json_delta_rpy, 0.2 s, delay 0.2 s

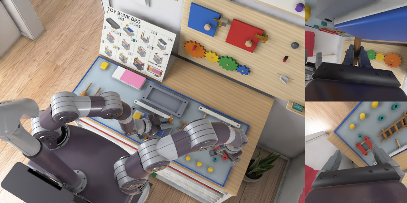R 366 -485 869, 0 0 -100, 50 87 0, 94. L 410 -186 797, 64 -64 -43, 70 71 -1, 19. Base. Camera -105 -379 2188, 38 21 -90, 47 -88 -1

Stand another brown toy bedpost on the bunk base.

{"left": {"grip": 0.32}}
